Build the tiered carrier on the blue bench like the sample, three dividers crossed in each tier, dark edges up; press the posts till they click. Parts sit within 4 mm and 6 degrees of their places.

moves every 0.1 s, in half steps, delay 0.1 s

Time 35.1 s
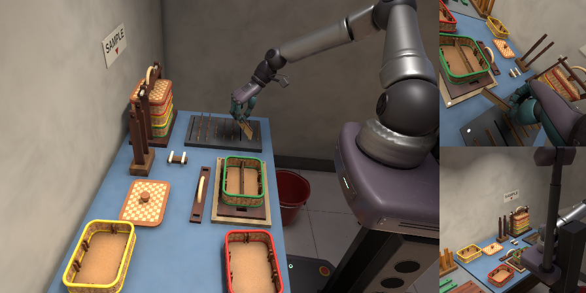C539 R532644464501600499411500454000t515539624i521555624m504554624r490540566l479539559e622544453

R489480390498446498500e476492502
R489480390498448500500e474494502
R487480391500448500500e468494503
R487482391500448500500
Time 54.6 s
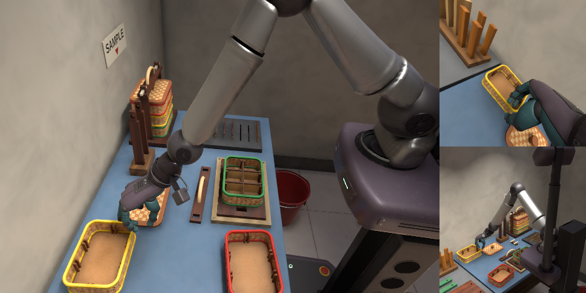C539 R463648351501600499403501476020t515529625i523564625m506564625r490540566l479539559e532521381

R452536445503538504500
R472542464
R487538484502514502500
R495526497
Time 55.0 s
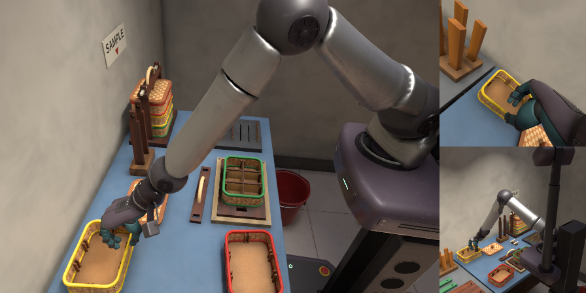C539 R455654343500600500400500495020t515529625i523564625m506564625r490540566l479539559e529528352

hold
hold
R504502499
hold
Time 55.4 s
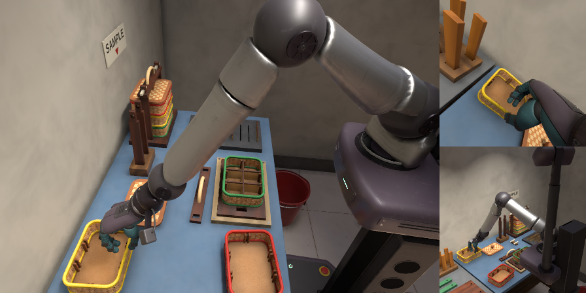C539 R455656343500600500400500496020t515529625i523564625m506564625r490540566l479539559e529530351

hold
hold
hold
R503498504
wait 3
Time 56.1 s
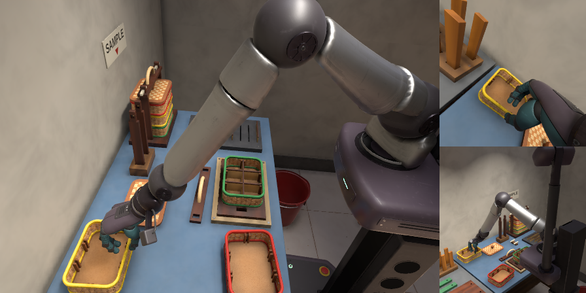C539 R455657343500600500400500496020t515529625i523564625m506564625r490540566l479539559e529530350

R505512503498500500500
R505526503
R505540503498498500500
R501542504
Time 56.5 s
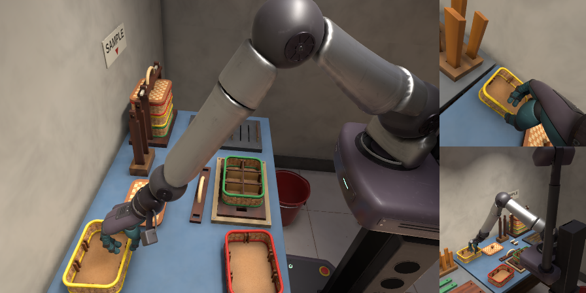C539 R455658343500600500400500496020t515529625i523564625m506564625r490540566l479539559e528531351

R502538502
R502530502
R502518502
hold
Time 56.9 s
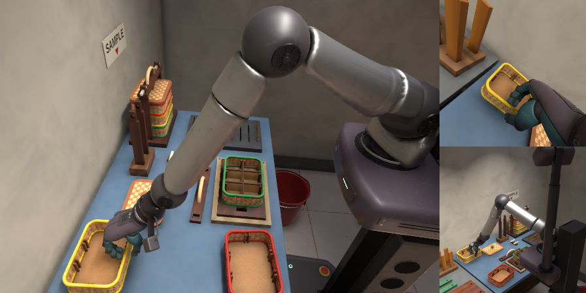C539 R455665343500600500400500495020t515529625i523564625m506564625r490540566l479539559e525536353

R502502502
hold
hold
Rt501508500i498495500m498494501
Rt502515498i498491498m498490496
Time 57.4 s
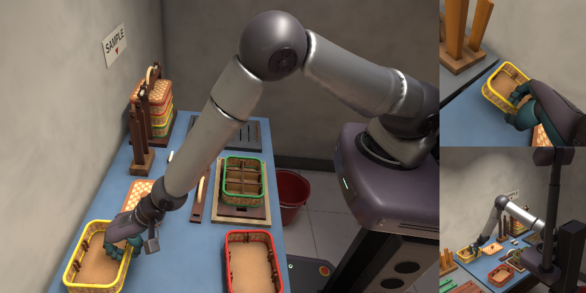C539 R455666343500600499400500495020t515530625i523564625m506564625r490540566l479539559e524537353

Rt502516497i498490497m499490495
Ri499489496m500490494
Rt501510497i499490496m500491495
Rt501515495i499490496m500491495
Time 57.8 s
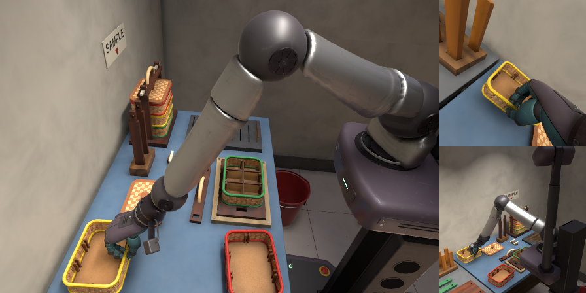C539 R455666343500600499400500495000t517541624i521556623m504555622r490540566l479539559e524537353

Rt502521492i499490495m501490494
Rt502522491i500490495
hold
hold
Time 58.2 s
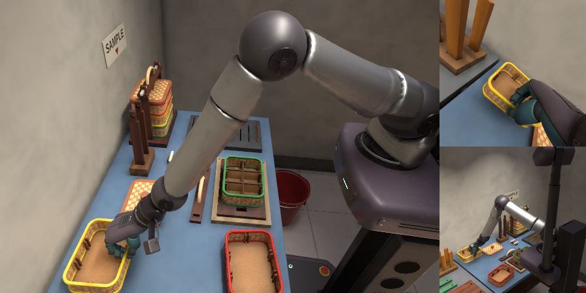C539 R455666343500600499400500495000t517542624i521555623m505553621r490540566l479539559e524537353

R502474502
R502448502
R507422505
R514408512498500502500
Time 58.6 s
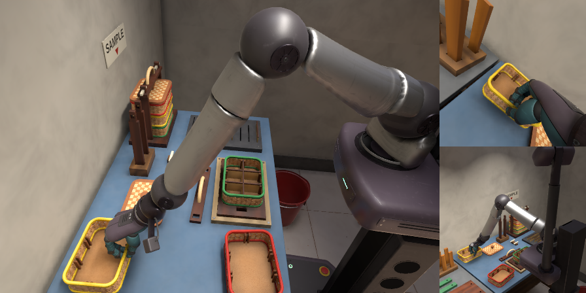C539 R455662343500600499400500495000t518542624i522555623m506553621r490540566l479539559e527532353

R540410530
R565418548499500504500
R590434566
R606450575499498504500
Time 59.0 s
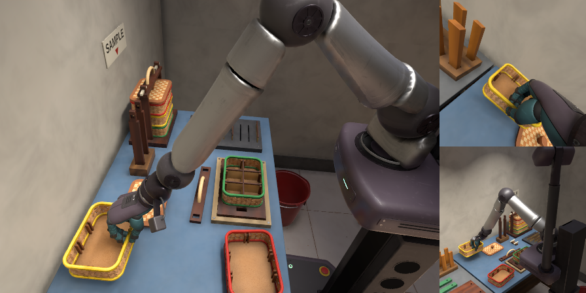C539 R460650346499600499400499495000t518542624i522555623m506553621r490540566l479539559e531522357

R613464580
R616474584499496504500
R618478583
R620480583
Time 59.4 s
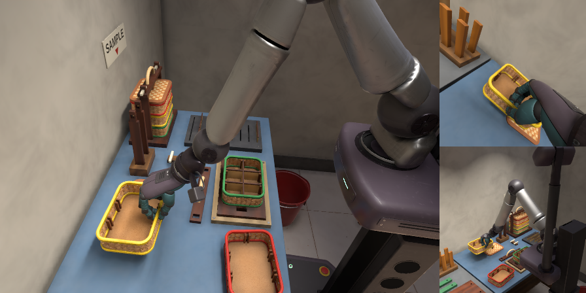C539 R476643358497600499400497495000t518542624i522555623m506553621r490540566l479539559e538511372

R620482583498498502500
R620482583498498502500
R620484583499498504500
R618482585
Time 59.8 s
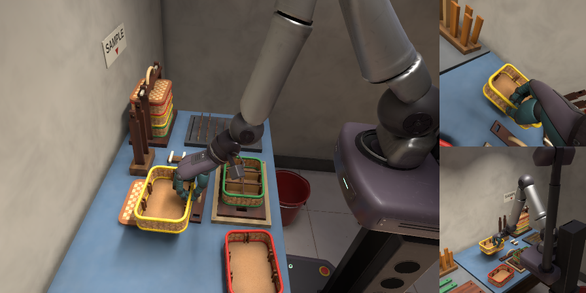C539 R497640373495600498400495493000t518542624i522555623m506553621r490540566l479539559e548505390

R618482583499498504500
R618482583
R620484583498498502500
R620484583498498502500
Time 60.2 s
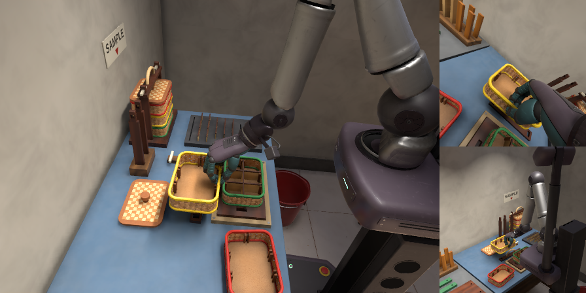C539 R515638386493600498401493492000t518542624i522555623m506553621r490540566l479539559e559501403

R618484581
R615486578499498504500
R608494573
R599506568
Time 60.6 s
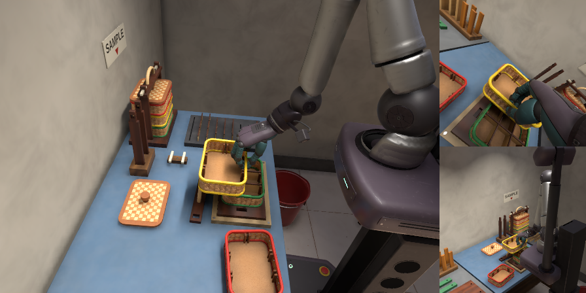C539 R531636398492600498401492492000t518542624i522555623m506553621r490540566l479539559e570499411

R578524552
R555538535498498502500
R532542519
R516538509
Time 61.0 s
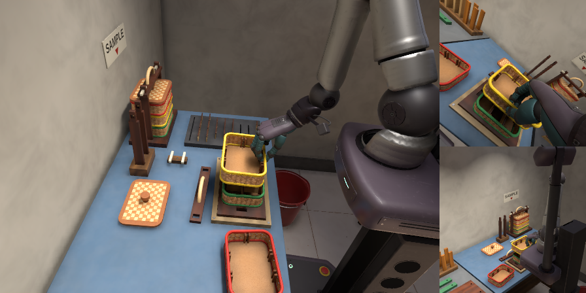C539 R544638407491600497401491491000t518542624i522555623m506553621r490540566l479539559e578502421

R507524503500500500500
hold
hold
hold
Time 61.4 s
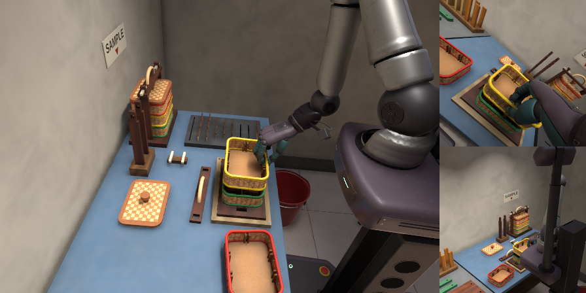C539 R546643408490599497401490491000t518542624i522555623m506553621r490540566l479539559e577508427

hold
hold
hold
R500500498
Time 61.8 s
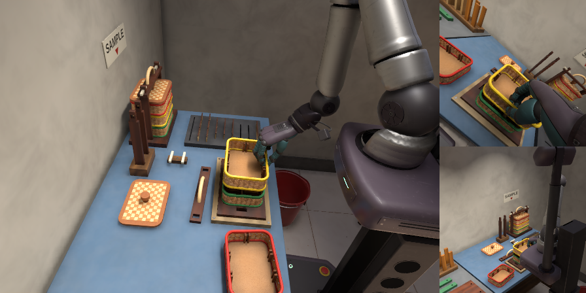C539 R546643408491599497401490491000t518542624i522555623m506553621r490540566l479539559e576508427

R499500496
hold
hold
hold
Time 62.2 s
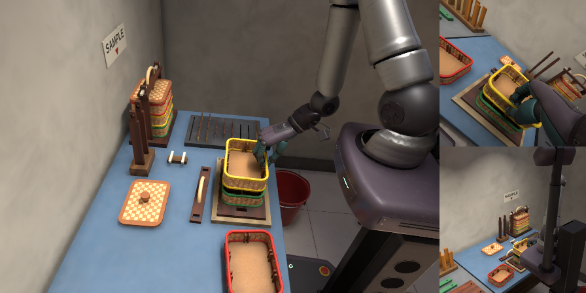C539 R546643408491600497401490491000t518542624i522555623m506553621r490540566l479539559e576508427

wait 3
R502502502500500498500
R503506504501498496500
R503510504
R502512502
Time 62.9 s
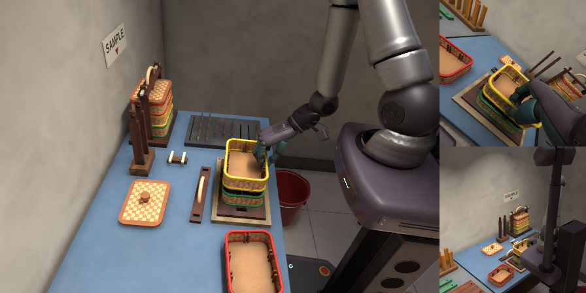C539 R546644408492600497401492490000t518542624i522555623m506553621r490540566l479539559e576508427

R502512500500500498500
R500512500
R502512500
R502514500
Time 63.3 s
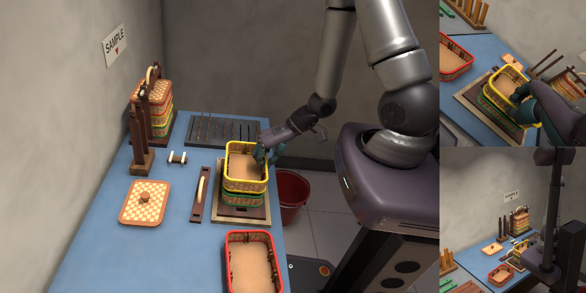C539 R546646408493600497401493490000t518542624i522555623m506553621r490540566l479539559e574510428

R502512500
R500512500
hold
hold
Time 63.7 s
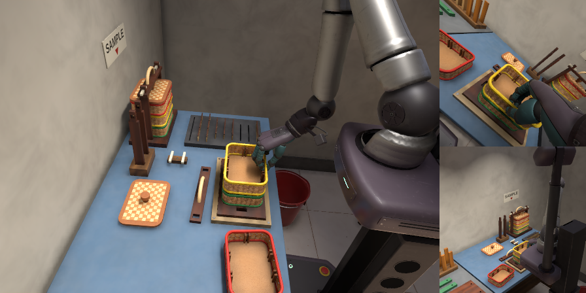C539 R546648408493600497401493490000t518542624i522555623m506553621r490540566l479539559e573512430

hold
hold
hold
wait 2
R502500498t500511496i499496498m499496498
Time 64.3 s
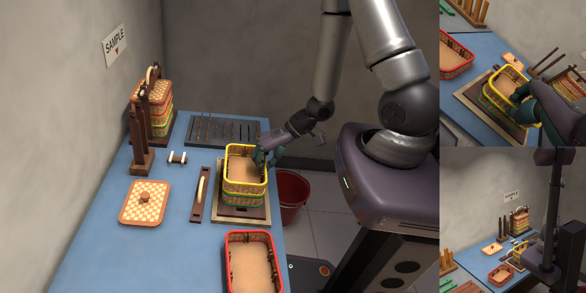C539 R546649409493600497401493490000t518542624i522555623m506553621r490540566l479539559e572513431

Rt500499500i500499500m500499500
Rt500498500i500502500m500502500
Rt500496500i500504500m501504500
Rt500497500i500504500m500504500
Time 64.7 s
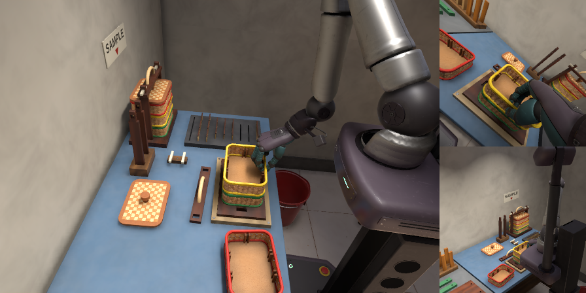C539 R546649408493600497401493490002t518539624i522557623m506555622r490540566l479539559e572513431

Rt500497500i500502500
Rt499494500i501500501m500502501
Rt498494500i501501501m500503502
Ri501502501m501504502
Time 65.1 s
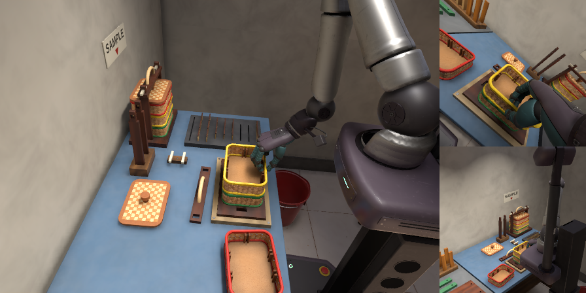C539 R546649408493600497401493490010t517534624i523560624m506559622r490540566l479539559e572513431

Rm501503502
Rt499499500i500502501
Rm500501501
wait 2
R502476500
R502452502
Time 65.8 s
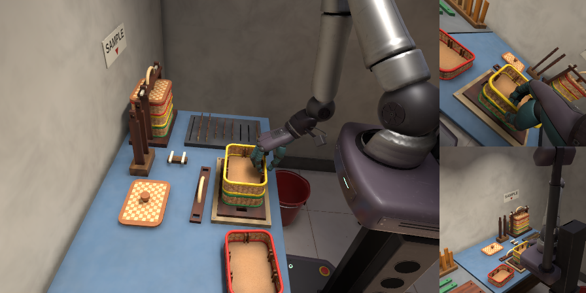C539 R546649408493600497401493490017t515531624i523563625m506563625r490540566l479539559e573513430

R499428504
R494420511
R478428534502502498500
R458446562502504498500
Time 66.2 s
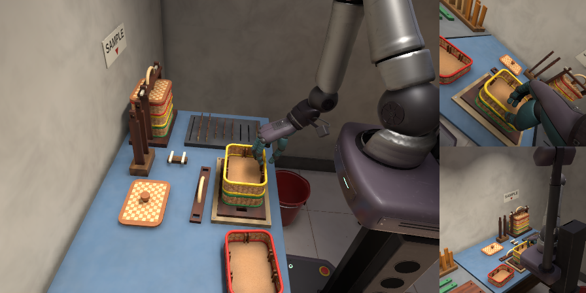C539 R546640409493600497401493490017t515531624i523563625m506563625r490540566l479539559e578503422

R438472590502506498500
R427494608502506498500
R422512615502506498500
R421522617502506498500
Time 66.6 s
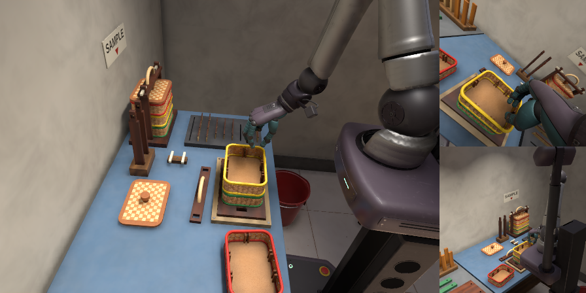C539 R538634421495600497400494492017t515531624i523563625m506563625r490540566l479539559e582498417

R421528617502508498500
R419530618502508498500
R419530618502508498500
R418530616
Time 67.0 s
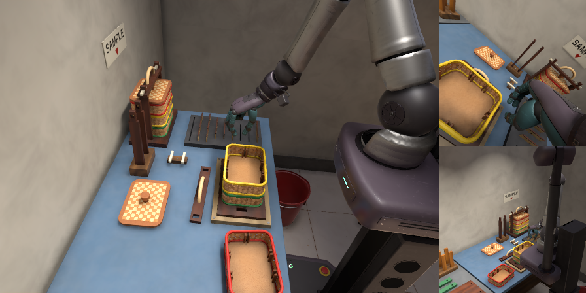C539 R525638439496600498400496496017t515531624i523563625m506563625r490540566l479539559e576505424

R420530615502506498500
R420530615502506498500
R422532615504508497500
R422534615e442580528
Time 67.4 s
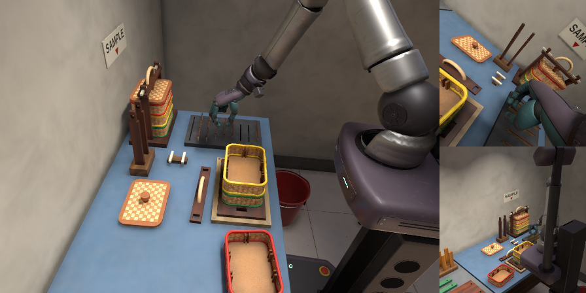C539 R511643460498600498400498500017t515531624i523563625m506563625r490540566l479539559e564518430

R424540613504508499500e442590530
R425548608e444602530
R435562594502506498500e448608529
R446574576502506498500
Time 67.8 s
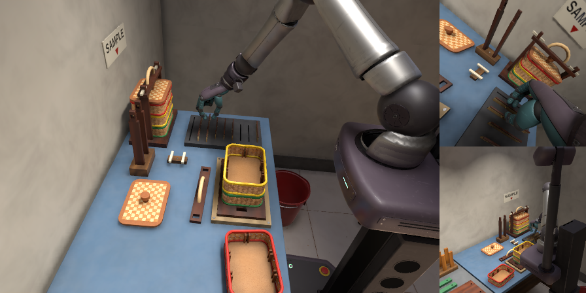C539 R500649476499600499400499503017t515531624i523563625m506563625r490540566l479539559e557528434

R466576549
R482572525
R493558509
R500544502
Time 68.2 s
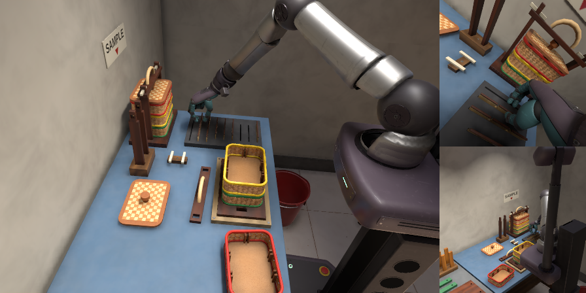C539 R493661486500600499400500505017t515531624i523563625m506563625r490540566l479539559e551544437

R502526500
hold
hold
hold
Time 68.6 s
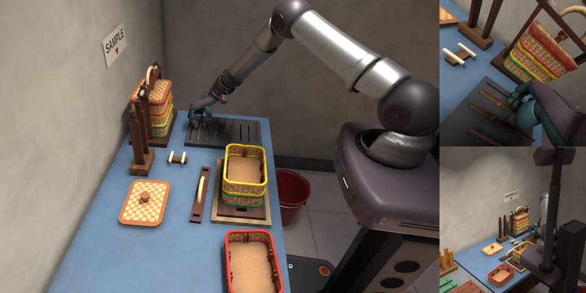C539 R493667487500600500400500505017t515531624i523563625m506563625r490540566l479539559e551549439

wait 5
R501496496t499504500i498498500m499496499
hold
Rt500504500i499498500
R502498498t501505500i500497500m499497500
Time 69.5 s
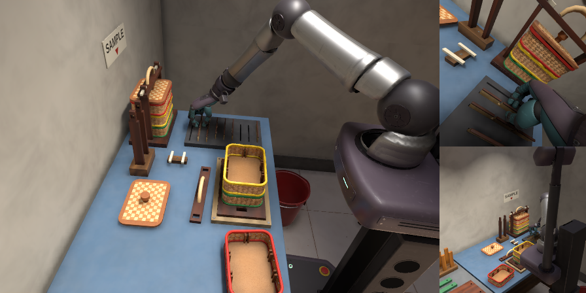C539 R493667487500600500400500506012t515534624i522562626m506560625r490540566l479539559e551549439

Rt501505500i500497500m499497500
Rt501506499i500496499m499496499
Rt501505499i500495499m499496499
Rt501506499m500496498
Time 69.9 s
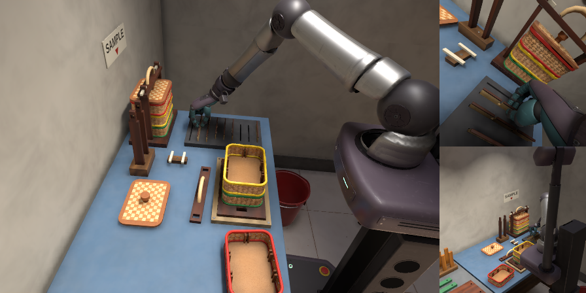C539 R493667487500600500400500505002t516539624i522557625m504556624r490540566l479539559e551549439

Rt501508498i499496499m500495498
Rt501510497i499495498m500495497
Rt500510496i499495498
Rt500511496i499495498
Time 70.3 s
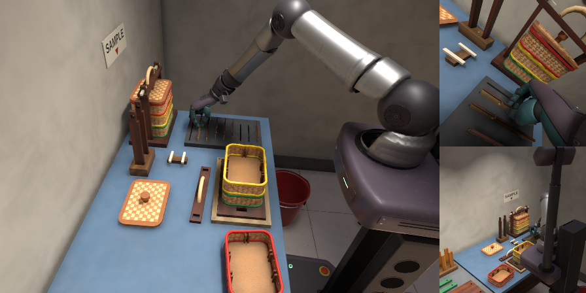C539 R493667487500600500400500505000t516540624i521555625m504555624r490540566l479539559e551549439

hold
hold
R502478498
R502456498
R503426495
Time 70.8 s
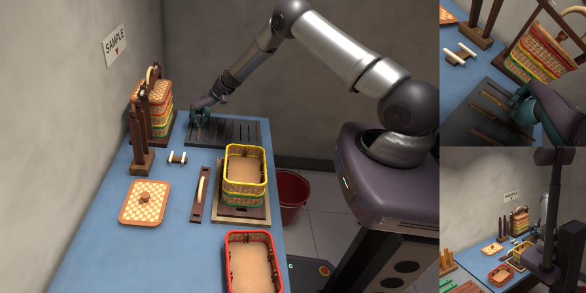C539 R493666487500600500400500505000t515541624i520555625m503555624r490540566l479539559e551547438

R508408486e510426476
R518396464e521404470
R530396440
R544404415498500500500
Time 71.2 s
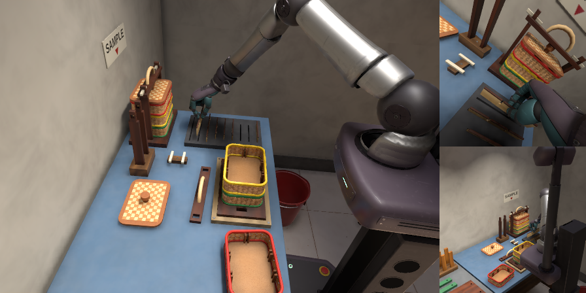C539 R494654485500600500400500505000t515541624i520556625m503555623r490540566l479539559e552538435

R553416397
R559430384
R560440378
R563450373498498500500
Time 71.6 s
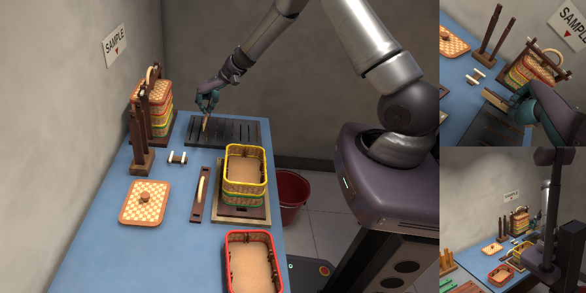C539 R501640471499600499400499506000t515541624i520556625m503555623r490540566l479539559e559519428

R563456371496498501500e559422451
R565460371e561428451
R565462371
R567462371
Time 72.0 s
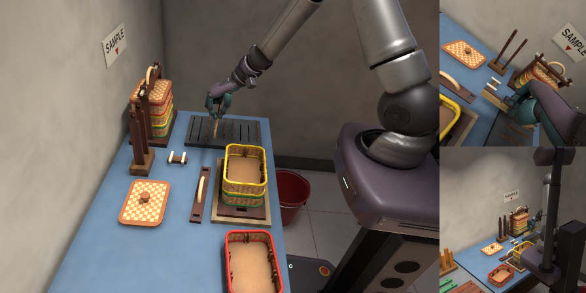C539 R510633451499600499400499505000t515541624i520556625m503555623r490540566l479539559e568506420

R567464371498498498500
R567468371
R565474373496498501500
R562486378
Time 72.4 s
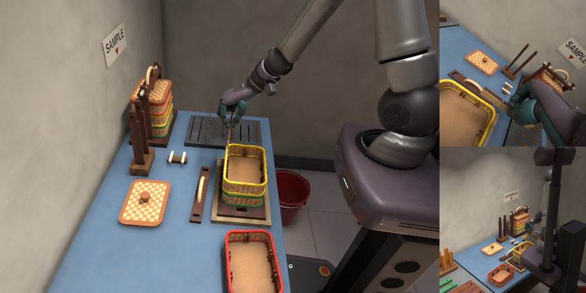C539 R520627431499600498400499505000t515541624i520556625m503555623r490540566l479539559e576496409

R558502387
R546526413
R533546442
R517552471
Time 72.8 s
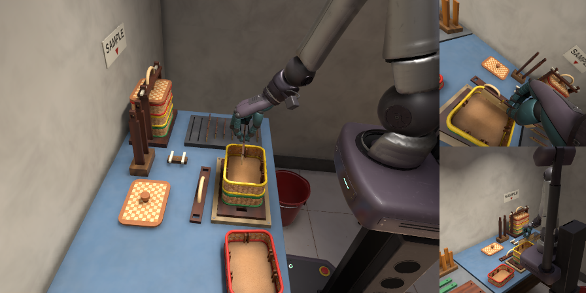C539 R529626413498600497400498504000t515541624i520556625m503555623r490540566l479539559e579492401

R510544488
R504528497
hold
R502504500
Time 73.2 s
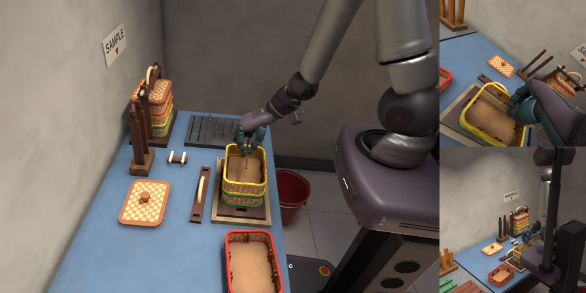C539 R531634409498600496400499504000t515541624i520556625m503555623r490540566l479539559e571496406

hold
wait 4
R502504500500496500500
R502508500498492500500
R502512500
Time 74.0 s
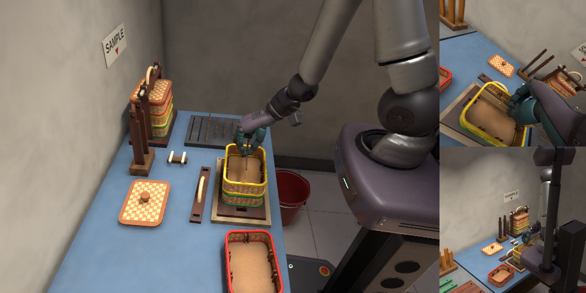C539 R531634409499600496400499504000t515541624i520556625m503555623r490540566l479539559e571496406

R502516500
R502528500500498500500
R502542500
R502554500
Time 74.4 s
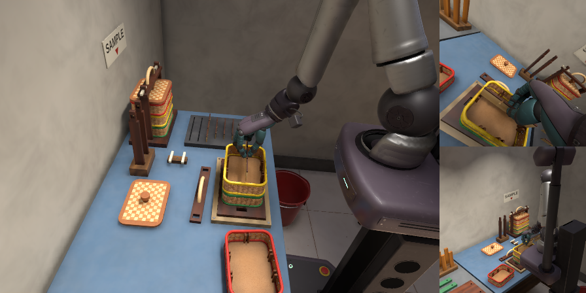C539 R531637409499600496400499501000t515541624i520556625m503555623r490540566l479539559e569499409

R500558500
R502552500
R502542500
R502526500
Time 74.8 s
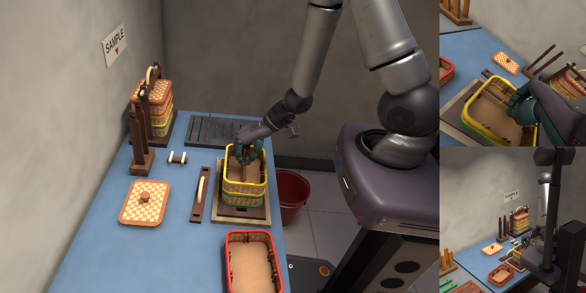C539 R531645409499600496400499500000t515541624i520556625m503555623r490540566l479539559e561507415

hold
hold
hold
R504500499
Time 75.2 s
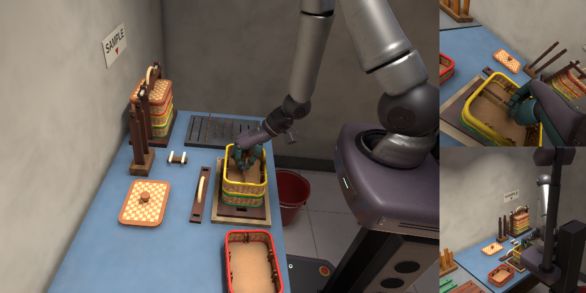C539 R531649409499600496400499500000t515541624i520556625m503555623r490540566l479539559e558510416

hold
Rt500502499i500496498m501497499
R502500500t500501500i500499500m500499500
Rt500499500i500501500m500501500
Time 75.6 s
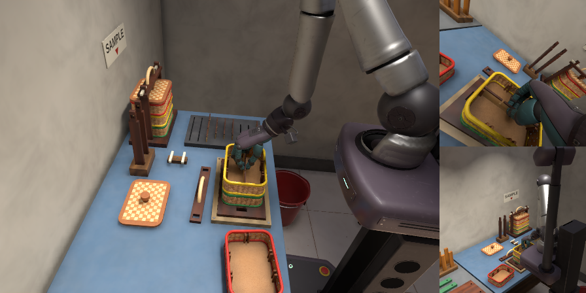C539 R531649409499600496400499500000t515540624i520556625m504555623r490540566l479539559e558510416

Rt500498500i500503500m499504500
Ri500503500
hold
Rt500496500i501501501m501500501
